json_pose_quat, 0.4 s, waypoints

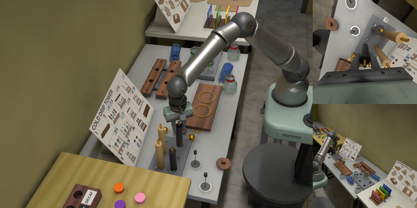R 472 410 179, 0 0 -100, 84 54 1, 29. Camera 178 1348 1217, 28 -69 -67, -95 -30 -8
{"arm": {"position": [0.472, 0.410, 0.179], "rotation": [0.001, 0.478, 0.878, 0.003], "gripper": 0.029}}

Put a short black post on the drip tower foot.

{"arm": {"position": [0.462, 0.267, 0.195], "rotation": [0.000, 0.375, 0.927, 0.001], "gripper": 0.000}}
